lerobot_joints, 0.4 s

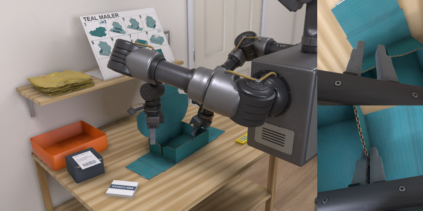R joints 94 4 -126 95 -51 -26 -7, 583 -55 30, 47 5 -88, 11 -99 0, 2. L joints 107 24 -122 100 -66 9 39, 536 229 120, 2 7 -100, 82 -57 -2, 20. Torso joints 730. Camera -368 898 714, 73 -57 -37, -63 -77 -6
{"right_j1.pos": 94.3, "right_j2.pos": 3.5, "right_j3.pos": -125.8, "right_j4.pos": 94.6, "right_j5.pos": -51.1, "right_j6.pos": -26.3, "right_j7.pos": -6.7, "right_grip.pos": 2, "left_j1.pos": 106.6, "left_j2.pos": 24.2, "left_j3.pos": -122.1, "left_j4.pos": 99.8, "left_j5.pos": -66.4, "left_j6.pos": 8.8, "left_j7.pos": 38.8, "left_grip.pos": 19, "t1.pos": 730.0}

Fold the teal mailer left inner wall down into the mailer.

{"right_j1.pos": 93.8, "right_j2.pos": 3.4, "right_j3.pos": -126.2, "right_j4.pos": 93.9, "right_j5.pos": -50.6, "right_j6.pos": -26.5, "right_j7.pos": -7.3, "right_grip.pos": 0, "left_j1.pos": 105.8, "left_j2.pos": 37.2, "left_j3.pos": -125.1, "left_j4.pos": 107.4, "left_j5.pos": -62.2, "left_j6.pos": -3.7, "left_j7.pos": 3.2, "left_grip.pos": 8, "t1.pos": 729.6}
